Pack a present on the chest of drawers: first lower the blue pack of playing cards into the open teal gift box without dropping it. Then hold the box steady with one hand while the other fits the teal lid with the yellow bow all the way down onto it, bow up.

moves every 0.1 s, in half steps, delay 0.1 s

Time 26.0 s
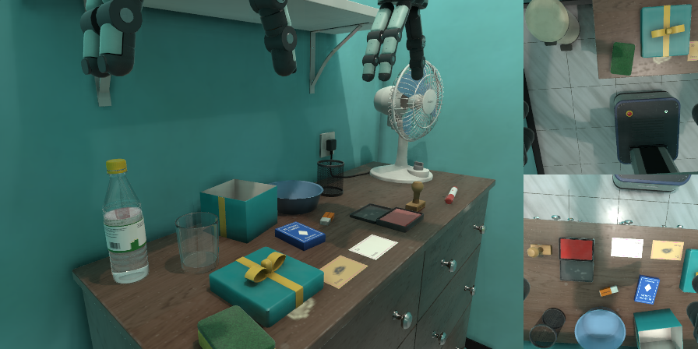C515 R565493421500600500430500429152t500408677i515590678m485590678e637424369 L488491327500600500570500571152t500592677i515409678m485409678e537420253

hold
R497504500t500504500i500497500m500497500
R491510502501502501500t500507500i500493500m500493500
R481524503504504504500t500510500i500490500m500490500
R469538504507506507500t500510500i500490500m500490500
R456554505508508509500t500509500i500490500m500490500
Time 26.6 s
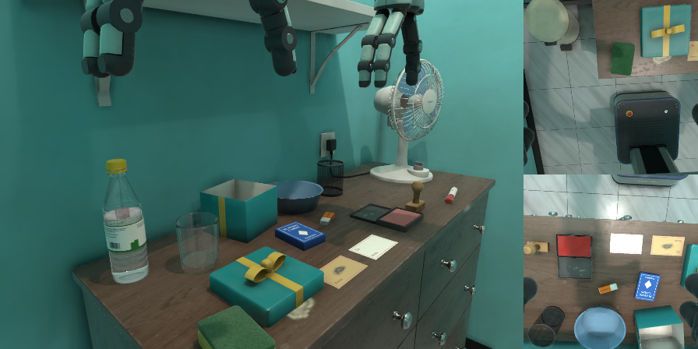C515 R562497422498600502428500430141t500417677i515581679m485581679e636424369 L488491327500600500570500571152t500592677i515409678m485409678e537420253

R444568507511508512500t500507499i500490499m500490499
R436578506512510513500t500506499i500490499m500490499
R434580508513512515500t500506500i500490500m500490500
R432582508513512515500t500507500i500490500m500490500
R432584508513510515500t500508500i500489500m500489500
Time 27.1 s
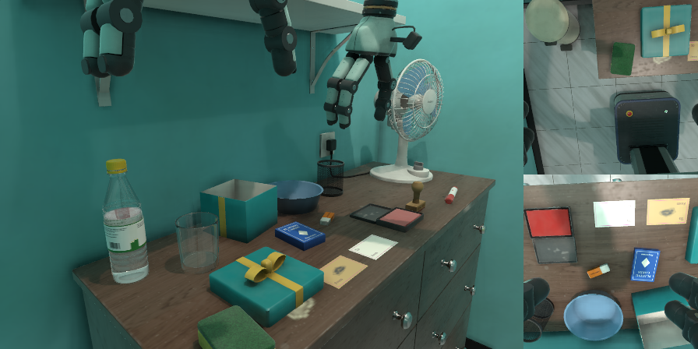C515 R546516424489599512422499438114t500429677i515565678m485565678e629427371 L488491327500600500570500571152t500592677i515409678m485409678e537420253

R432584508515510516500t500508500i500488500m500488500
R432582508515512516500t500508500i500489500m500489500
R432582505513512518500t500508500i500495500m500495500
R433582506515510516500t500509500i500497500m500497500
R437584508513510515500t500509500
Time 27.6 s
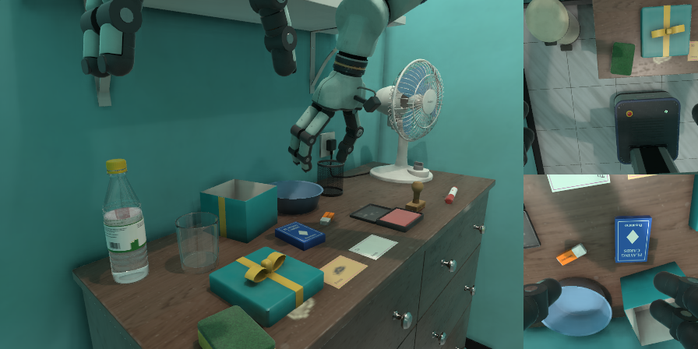C515 R528538426478594525416495446088t500441677i515551678m485551678e616434372 L488491327500600500570500571152t500592677i515409678m485409678e537420253

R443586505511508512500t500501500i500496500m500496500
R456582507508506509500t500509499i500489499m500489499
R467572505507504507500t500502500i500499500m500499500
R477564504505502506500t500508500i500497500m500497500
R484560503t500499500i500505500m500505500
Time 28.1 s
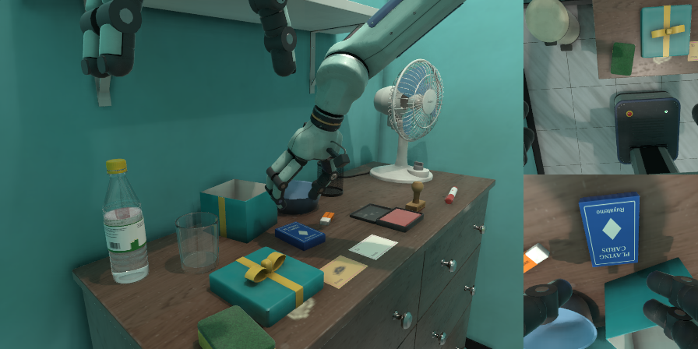C515 R515559427473590533413492451073t500450676i515545678m485545678e600445371 L488491327500600500570500571152t500592677i515409678m485409678e537420253

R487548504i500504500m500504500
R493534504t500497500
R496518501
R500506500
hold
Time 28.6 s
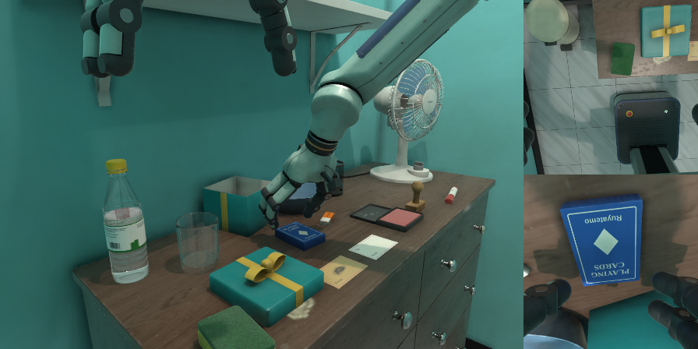C515 R513569428472590534413491451077t500450676i515549678m485549678e594452371 L488491327500600500570500571152t500592677i515409678m485409678e537420253

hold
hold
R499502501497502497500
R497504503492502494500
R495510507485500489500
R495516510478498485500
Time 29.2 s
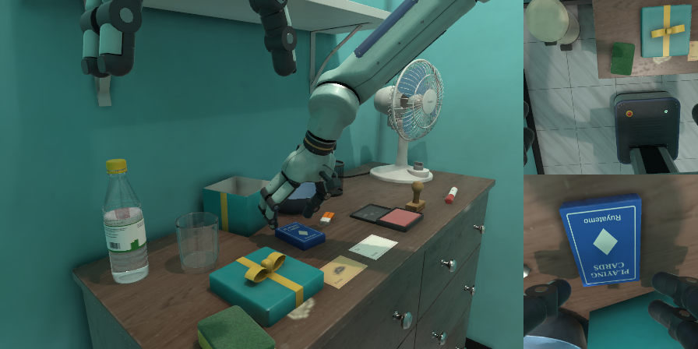C515 R513569428474591532413492452077t500449676i515549678m485549678e594453373 L488491327500600500570500571152t500592677i515409678m485409678e537420253

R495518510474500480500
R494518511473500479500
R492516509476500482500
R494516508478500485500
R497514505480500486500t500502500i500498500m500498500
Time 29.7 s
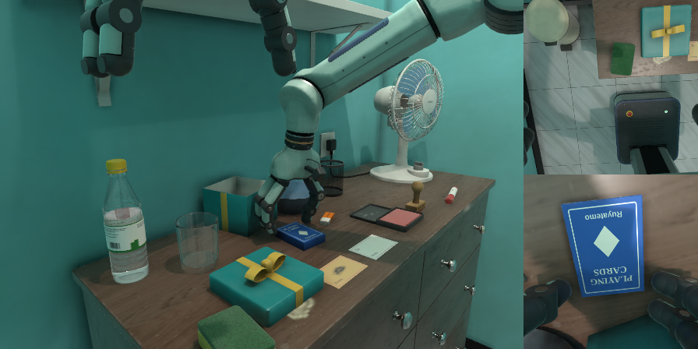C515 R512573430490599511412497452077t500449676i515549678m485549678e590470383 L488491327500600500570500571152t500592677i515409678m485409678e537420253

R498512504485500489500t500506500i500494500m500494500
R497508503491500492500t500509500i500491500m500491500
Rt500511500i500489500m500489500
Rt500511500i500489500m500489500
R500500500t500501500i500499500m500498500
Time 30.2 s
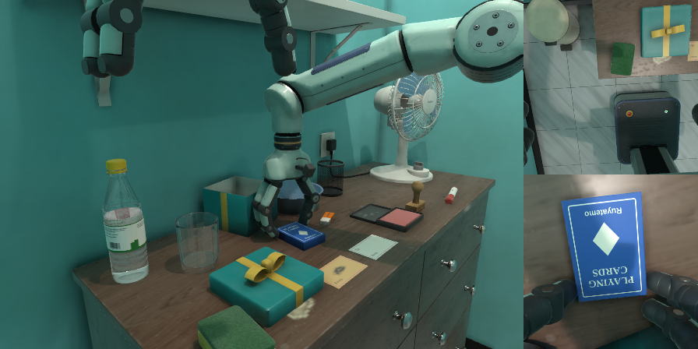C515 R511576431499600500412499453062t500457677i515542678m485541678e585486385 L488491327500600500570500571152t500592677i515409678m485409678e537420253

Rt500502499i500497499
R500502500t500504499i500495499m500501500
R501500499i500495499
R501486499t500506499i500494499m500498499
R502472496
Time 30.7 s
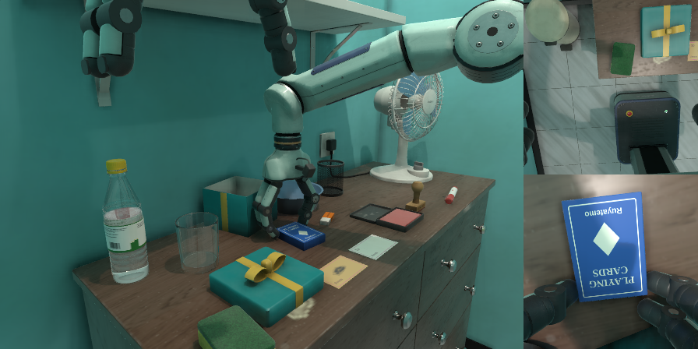C515 R511576431499600500412499453059t500459677i515542678m485538678e585485385 L488491327500600500570500571152t500592677i515409678m485409678e537420253

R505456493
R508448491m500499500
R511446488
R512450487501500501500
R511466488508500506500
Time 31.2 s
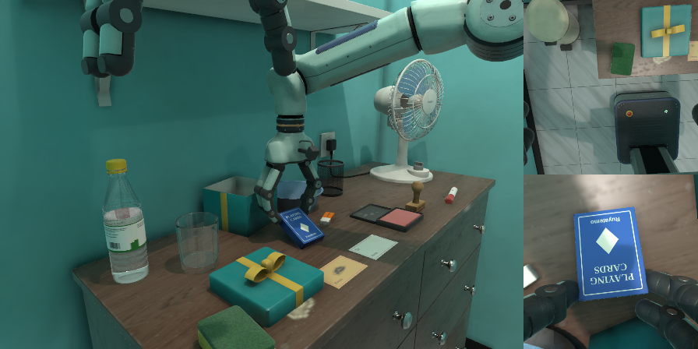C515 R513565429499600500412499453058t500459676i515542678m485536677e587476383 L488491327500600500570500571152t500592677i515409678m485409678e537420253

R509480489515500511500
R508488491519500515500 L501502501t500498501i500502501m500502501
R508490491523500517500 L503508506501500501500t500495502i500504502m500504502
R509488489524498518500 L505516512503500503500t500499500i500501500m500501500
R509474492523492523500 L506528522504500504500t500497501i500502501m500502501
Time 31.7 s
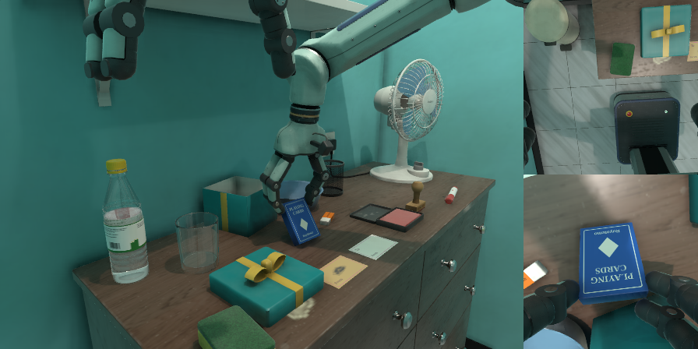C515 R515560427488598514412496452057t500459676i515542678m485536677e596457380 L488492328500600500570500571152t500590677i515411679m485411679e537420253

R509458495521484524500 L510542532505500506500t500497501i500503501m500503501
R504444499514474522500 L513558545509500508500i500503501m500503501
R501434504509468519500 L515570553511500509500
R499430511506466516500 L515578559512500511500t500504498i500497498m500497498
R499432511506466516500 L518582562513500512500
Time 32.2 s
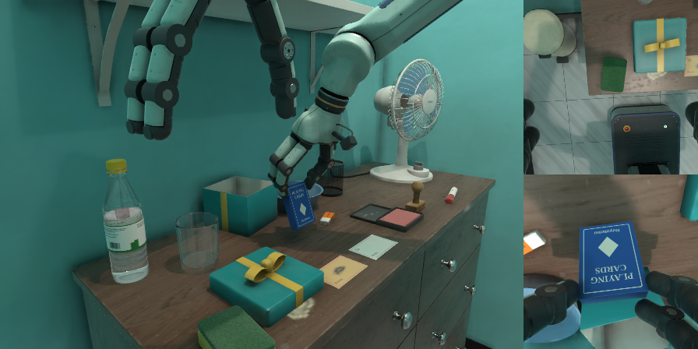C515 R515548426465590524424488437057t500459676i515542678m485536677e610442377 L491505337494600506570500571149t500586679i515415680m485415680e537421257

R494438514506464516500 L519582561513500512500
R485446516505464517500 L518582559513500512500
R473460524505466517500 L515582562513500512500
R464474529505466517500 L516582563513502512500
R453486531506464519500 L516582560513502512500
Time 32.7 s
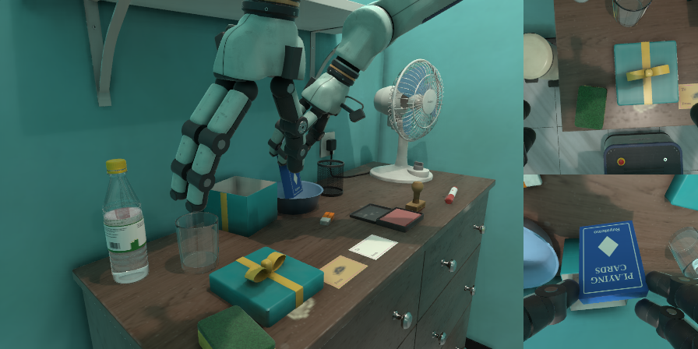C515 R512533430446583515450483415057t500459676i515542678m485536677e625442388 L495527354484597516570500571152t500591677i515411678m485411678e535424267

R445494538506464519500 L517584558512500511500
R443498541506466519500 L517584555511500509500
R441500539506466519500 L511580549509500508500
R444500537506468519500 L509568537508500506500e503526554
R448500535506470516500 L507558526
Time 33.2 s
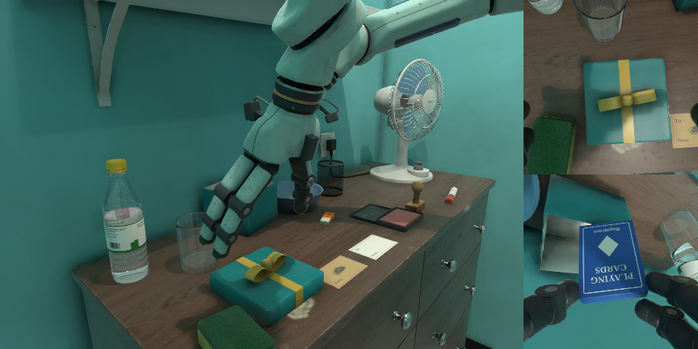C515 R497530439432573500482483403057t500459676i515542678m485536677e624462403 L498549369476594524570500571152t500591677i515411678m485411678e535430284

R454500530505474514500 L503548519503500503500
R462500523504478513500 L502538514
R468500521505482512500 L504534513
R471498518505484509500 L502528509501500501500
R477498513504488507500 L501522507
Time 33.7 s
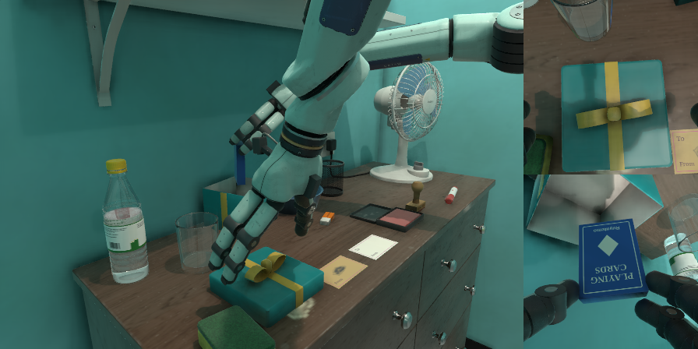C515 R486530446425565486506486401057t500459676i515542678m485536677e612483407 L499561375474593526570500571152t500591677i515411678m485411678e536436294

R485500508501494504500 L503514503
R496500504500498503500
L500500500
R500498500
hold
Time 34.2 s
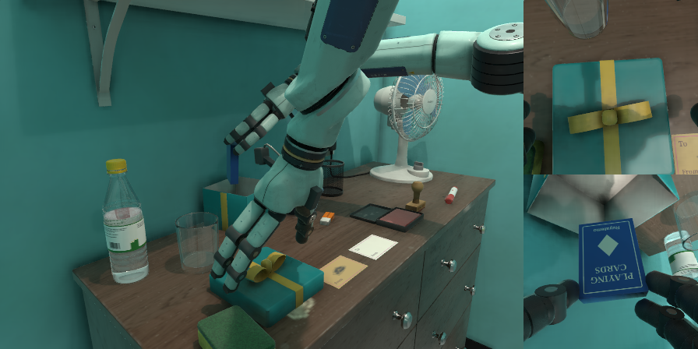C515 R483530448424562482513487402057t500459676i515542678m485536677e604490404 L500564376473593526570500571152t500591677i515411678m485411678e536438297

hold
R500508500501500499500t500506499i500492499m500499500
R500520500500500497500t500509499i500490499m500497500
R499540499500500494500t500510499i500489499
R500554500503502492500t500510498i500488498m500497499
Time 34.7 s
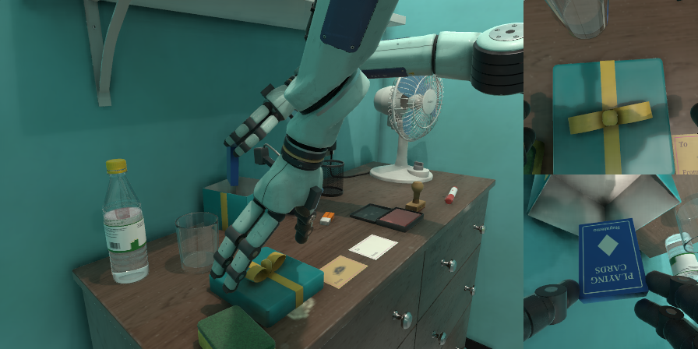C515 R482532448424563482513488402056t500460676i515542678m485535677e604491404 L499564376473593526570500571152t500591677i515411678m485411678e536438297

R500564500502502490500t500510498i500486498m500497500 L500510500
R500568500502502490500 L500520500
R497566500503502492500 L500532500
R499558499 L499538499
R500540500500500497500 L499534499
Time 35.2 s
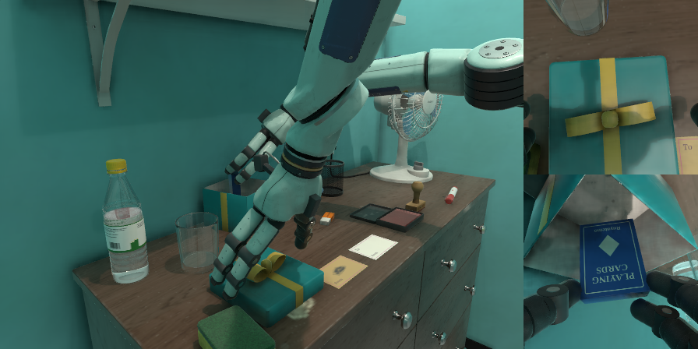C515 R482549448429569485511489401053t500461676i515543678m485531677e601497403 L499568376473593526570500571152t500591677i515411678m485411678e536439299

R501528501 L500526500t500498500i500502500m500502500
R499518499 L500514500t500494500i500506500m500506500
R500514500t500507499i500489499 Lt500491500i500509500m500509500
Rt500502500i500496500 Lt500490500i500510500m500510500
Rt500499500i500501500 L500500500t500490500i500510500m500510500
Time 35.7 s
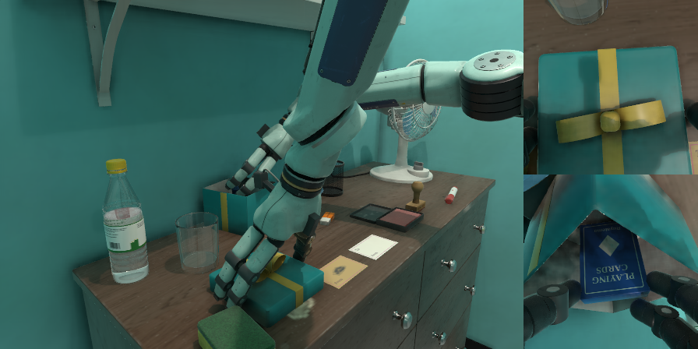C515 R482557448430570485511489401053t500461676i515543678m485531677e600502403 L499574376473593526570500571145t500585677i515417678m485417678e537442303

Rm500501500 Lt500494500i500510500m500510500
Rt500499500i500501500m500502500 Lt500501502i500501501m500501501
Ri500501500 L500500500t500496503i500503502m500503502
Rt500497500i500503500m500504500 Lt500491504i500504502m500504502
R500498500t500493500i500506500m500509501 Li500506501
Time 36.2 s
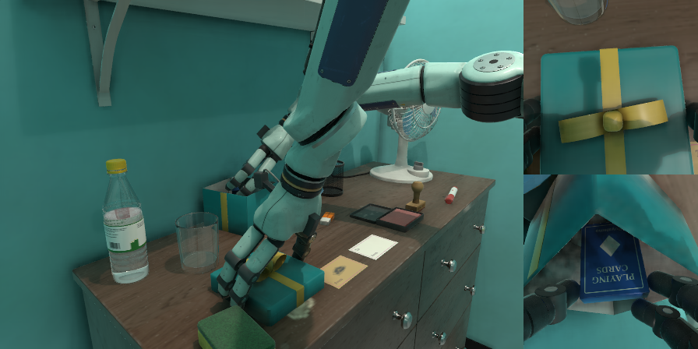C515 R482557448430570485511489401057t500459677i515545679m485532677e600502403 L499574376473593526570500571137t500582677i515423678m485423678e537442303

R500496500t500493500m500513501 L500500500t500489502i500508501m500508501
R503488500t500496500i500503500 L500490500t500490501
R503476500i500500499 L499476499i500508501m500508501
R507456499500502500500i500498500m500503500 L497458497m500508501
R510446496501504501500t500498500i500500499m500504500 L496444496e488476460
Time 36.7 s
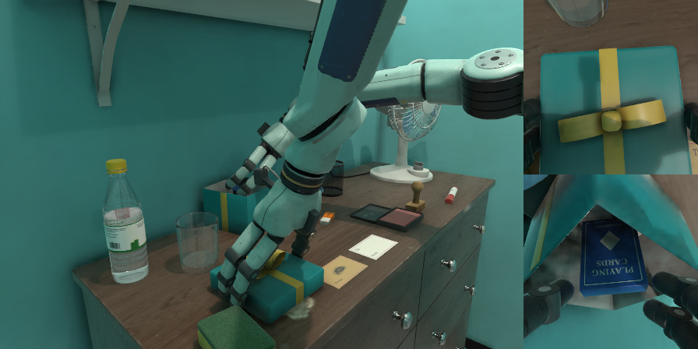C515 R482555448430570485510489401073t500452677i515550678m485545678e600500403 L499572376473593526570500571133t500580678i515424678m485424679e537441301

R516460494503508503500t500494500i500504500m500507500 L496446496
R520484490501510504500t500491500i500508500m500509500 L495454494
R521494487501512504500t500489500i500511500m500511500 L495460494
R522494486501514504500t500489500i500511500m500511500 L495460494
R524494481504514504500t500489500i500511500m500511500 L489456497
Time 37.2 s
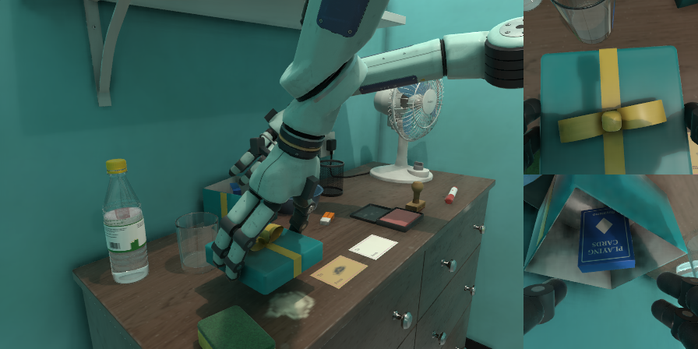C515 R486547446428568491503490401089t500444677i515556678m485555678e613486409 L498559374473593526570500571133t500580677i515424678m485424678e535435292

R528496480504518504500t500489500i500511500m500511500 L480450502
R532496479504520507500t500488500i500512500m500512500 L476446506
R535496474504522507500t500489500i500512500m500512500 L470448511
R538496471504524507500t500489500i500511500m500511500 L460462525
R537498469505526509500t500490500i500511500m500511500 L454476536
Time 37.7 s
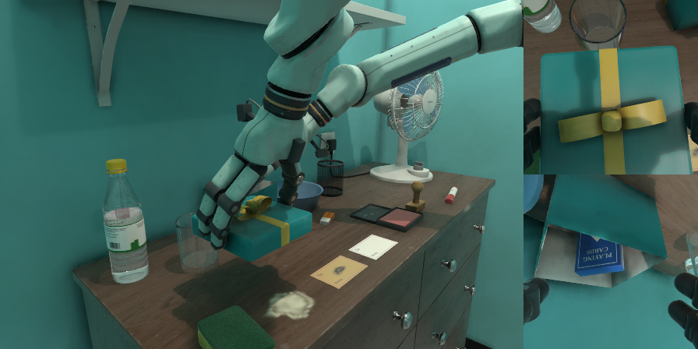C515 R494545441424564507486494401125t500426677i515574678m485573679e625470408 L493546375473593526570500571133t500580677i515424678m485424678e533433286

R534506475505526509500 L463488531
R528510477504526507500t500495500i500503500 L478492520
R524516481504526507500m500501500 L487496512
R518528487507528507500
R513542491508532509500e426486438 L497500503
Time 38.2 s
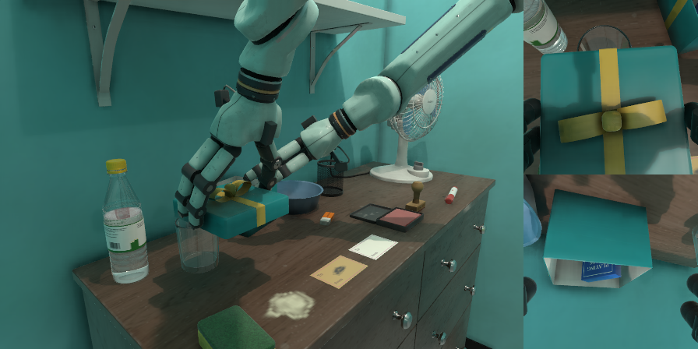C515 R503547435422557527464494407147t500414677i515585678m485584678e620450393 L484542381474593526570500571133t500580677i515424678m485424678e530437289

R509548492508530509500
R507550493507526507500t500501500
R500544497505516503500
R496534501
R496518501
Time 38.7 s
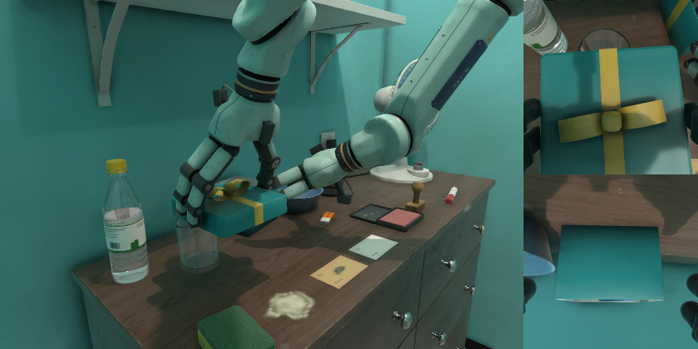C515 R505558434427550547444496417147t500415677i515584678m485584678e605452383 L484542382473593526570500571133t500580677i515424678m485424678e530437289

R499506499500502500500
R499500499
hold
hold
hold
